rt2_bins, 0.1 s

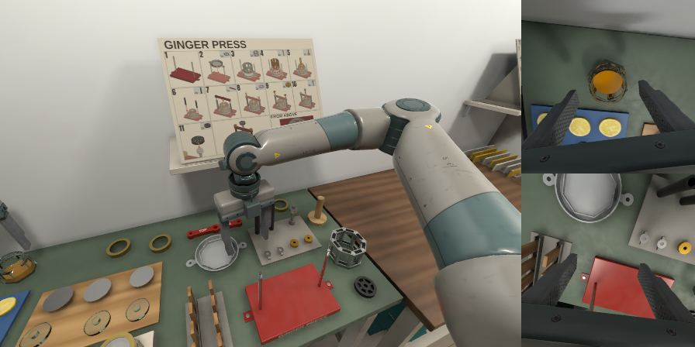R 502 -121 158, 0 0 -100, 15 -99 0, 93. L 742 530 97, 0 0 -100, 25 -97 0, 92. Base. Head -20 32. Camera 141 -29 606, 79 -28 -54, -34 -94 0

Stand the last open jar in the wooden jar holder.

0 128 128 128 128 128 128 70 128 128 124 128 128 128 72 128 128 128 128 128
